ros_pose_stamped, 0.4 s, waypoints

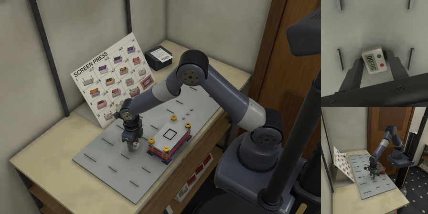R 536 212 30, 0 0 -100, 28 -96 0, 45. Base. Camera -94 852 1153, 42 -57 -71, -80 -60 -1
pose: {position: {x: 0.5363, y: 0.2120, z: 0.0301}, orientation: {x: 0.990, y: 0.140, z: 0.001, w: 0.001}}
gripper: {position: 0.0455}
base: {forward: 0.0000, left: 0.0000, turn_left: 0.000}

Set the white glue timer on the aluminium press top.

pose: {position: {x: 0.5355, y: 0.2117, z: 0.0301}, orientation: {x: 0.990, y: 0.140, z: 0.001, w: 0.001}}
gripper: {position: 0.0245}
base: {forward: 0.0002, left: -0.0001, turn_left: 0.000}
